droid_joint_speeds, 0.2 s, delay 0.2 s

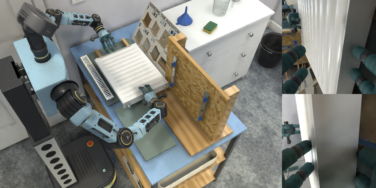R joints 29 33 -46 69 117 -59 85, 500 -75 74, 8 92 -39, -3 -39 -92, 42, tips 19 -30 129, 19 28 130, -19 28 130, -19 -30 130. L joints 51 58 -80 54 -24 78 62, 483 302 106, 7 -91 -41, -4 41 -91, 64, tips 19 40 131, 19 -40 131, -19 -40 131, -19 40 131. Torso joints 771. Base. Camera 3 -956 1415, 28 52 -80, 87 -50 -2

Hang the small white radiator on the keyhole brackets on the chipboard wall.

[0.00, 0.00, 0.00, 0.00, 0.00, 0.00, 0.00, 0.76, 0.000, 0.000, 0.000, 0.000, 0.000, 0.000, 0.000, 0.000, 0.000, 0.000, 0.000, 0.000, -0.06, -0.10, 0.00, -0.04, 0.00, -0.08, -0.05, 0.43, 0.000, 0.000, 0.000, 0.000, 0.000, 0.000, 0.000, 0.000, 0.000, 0.000, 0.000, 0.000, 0.000, 0.000, 0.000, 0.00]
